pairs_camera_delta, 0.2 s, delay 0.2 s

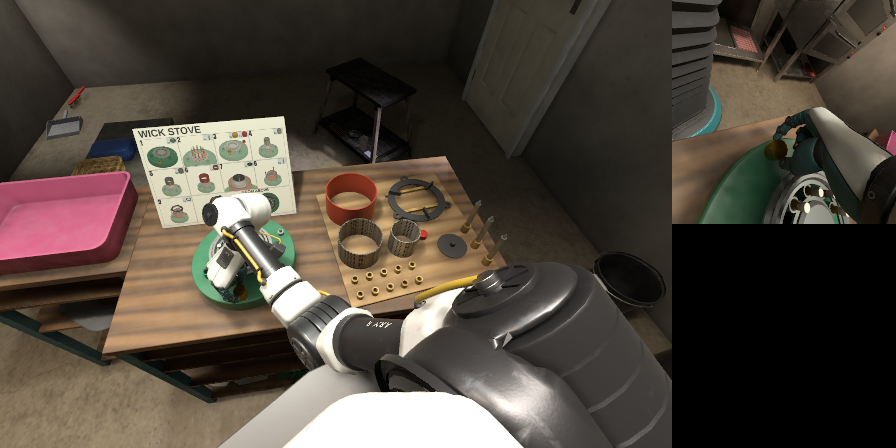R -239 161 755, 0 60 80, -65 61 -46, 6, tips 3 33 124, 29 64 126, 7 45 70, -10 42 62, -21 41 56. Base. Head -39 52. Camera 775, 0 -62 -78

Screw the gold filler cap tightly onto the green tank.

position x=+1 y=-1 z=+1 rotation rx=+0.1 ry=+0.1 rz=+0.0 grip=-6 thumb thumb_x=+15 thumb_y=+8 thumb_z=-4 index index_x=-12 index_y=-10 index_z=-5 middle middle_x=+0 middle_y=+0 middle_z=-1 ring ring_x=+0 ring_y=+0 ring_z=+0 little little_x=+0 little_y=+0 little_z=+0 | base forward=+0 left=+0 turn_left=+0.0 | head pan=+0.1 tilt=+0.0
